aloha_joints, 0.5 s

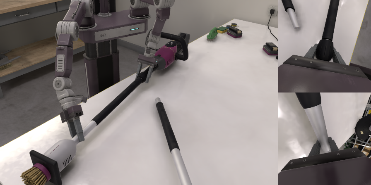R joints 35 90 55 108 22 -67, 617 -467 892, 71 -6 -70, 67 37 65, 33. L joints -6 71 136 146 48 -26, 314 53 894, 21 -44 -87, -87 -50 4, 57. Torso joints 833. Camera 1489 -708 1704, -71 45 -54, 53 85 1
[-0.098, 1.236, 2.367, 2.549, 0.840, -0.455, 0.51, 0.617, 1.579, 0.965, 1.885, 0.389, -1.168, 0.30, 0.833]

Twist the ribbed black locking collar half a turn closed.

[0.103, 1.286, 1.987, 1.429, 0.683, 0.655, 0.42, 0.615, 1.592, 0.953, 1.876, 0.386, -1.158, 0.00, 0.832]
